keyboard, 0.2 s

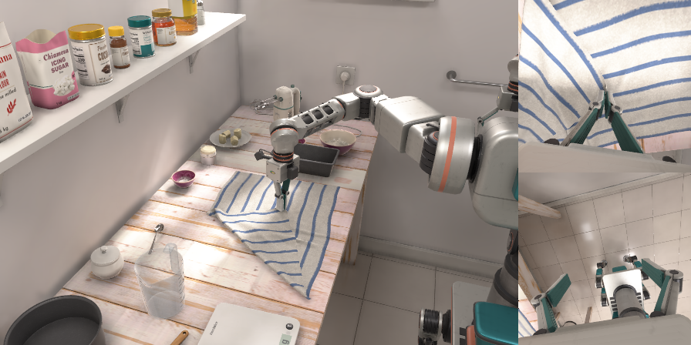R 823 724 1390, 0 100 0, 94 0 -34, 144. L 66 883 1240, -1 100 -1, 67 1 74, 3. Camera 1720, -1 52 85, 100 1 0

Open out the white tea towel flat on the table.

L> a22 r22 s16 k1 j2 z3
